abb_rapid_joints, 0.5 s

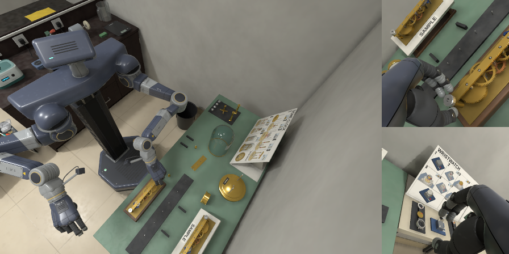R joints 105 96 -80 125 54 -53 49, 435 -422 258, 35 -21 -91, 89 -23 39, 34, tips 14 22 124, 24 71 125, 6 71 125, -10 40 66, -21 39 59. L joints 7 80 -92 88 46 -73 70, 499 -86 91, 0 0 -100, -95 30 0, 24, tips 15 -27 124, 24 -66 125, 6 -66 125, -10 -40 66, -22 -39 59. Torso joints 535. Base. Camera 774 -260 1108, -27 46 -85, 80 59 7
T_ROB_R: MoveAbsJ [104.9,96.4,-79.6,125.3,54.5,-52.9,49.3], vmax, fine, tool0;
T_ROB_R: g_MoveTo 33.9;
T_ROB_R: Set_thumb [14.5,22.4,124.0];
T_ROB_R: Set_index [23.7,71.3,125.3];
T_ROB_R: Set_middle [6.1,71.3,124.8];
T_ROB_R: Set_ring [-10.1,39.9,66.0];
T_ROB_R: Set_little [-21.2,39.2,59.3];
T_ROB_L: MoveAbsJ [6.7,80.5,-91.9,88.3,46.2,-72.8,70.3], vmax, fine, tool0;
T_ROB_L: g_MoveTo 23.7;
T_ROB_L: Set_thumb [15.3,-27.3,124.4];
T_ROB_L: Set_index [23.7,-66.2,125.3];
T_ROB_L: Set_middle [5.8,-65.9,125.2];
T_ROB_L: Set_ring [-9.8,-40.2,65.8];
T_ROB_L: Set_little [-21.6,-39.0,59.4];
Set_torso [535.2];
Set_base [0.0,0.0,0.0];

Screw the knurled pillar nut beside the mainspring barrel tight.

T_ROB_R: MoveAbsJ [104.9,96.5,-79.5,125.4,54.6,-53.0,49.4], vmax, fine, tool0;
T_ROB_R: g_MoveTo 34.0;
T_ROB_R: Set_thumb [14.2,22.2,124.1];
T_ROB_R: Set_index [24.0,71.2,125.4];
T_ROB_R: Set_middle [6.2,71.4,124.8];
T_ROB_R: Set_ring [-10.2,40.0,65.9];
T_ROB_R: Set_little [-21.0,39.1,59.4];
T_ROB_L: MoveAbsJ [-16.5,79.0,-84.8,62.9,45.7,-108.7,118.0], vmax, fine, tool0;
T_ROB_L: Set_thumb [15.8,-27.6,124.3];
T_ROB_L: Set_index [23.7,-66.3,125.2];
T_ROB_L: Set_middle [5.8,-66.1,125.3];
T_ROB_L: Set_ring [-9.8,-40.2,65.5];
T_ROB_L: Set_little [-21.3,-39.2,58.6];
Set_base [0.1,0.1,0.0];
